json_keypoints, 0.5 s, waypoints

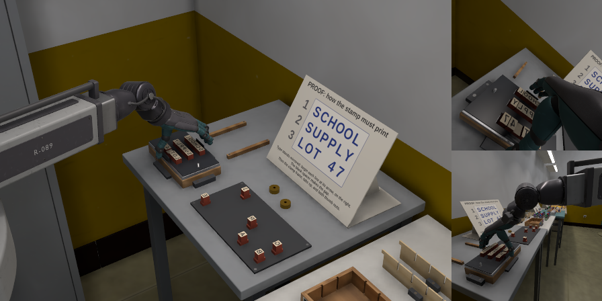R 602 281 48, 1 3 -100, 99 13 1, 93, tips 15 -20 117, 21 113 113, 4 115 117, -13 115 114, -28 110 92. Base. Camera 175 -1033 963, 32 76 -56, 91 -41 -4
{"arm": {"points": [600.9, 276.9, 167.6, 546.1, 273.3, 46.8, 658.2, 288.2, 48.4], "thumb": [15.0, -19.6, 116.7], "index": [21.3, 113.3, 113.4], "middle": [4.0, 114.8, 117.2], "ring": [-12.5, 115.1, 113.8], "little": [-28.4, 110.0, 92.3]}, "base": [0.0, 0.0, 0.000]}

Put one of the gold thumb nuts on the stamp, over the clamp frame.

{"arm": {"points": [606.2, 270.2, 202.8, 551.4, 266.5, 82.1, 663.4, 281.5, 83.7], "thumb": [15.2, -19.8, 116.6], "index": [21.4, 113.3, 113.4], "middle": [4.1, 114.5, 117.7], "ring": [-12.7, 115.2, 113.4], "little": [-28.5, 110.2, 92.0]}, "base": [0.2, 0.0, 0.000]}
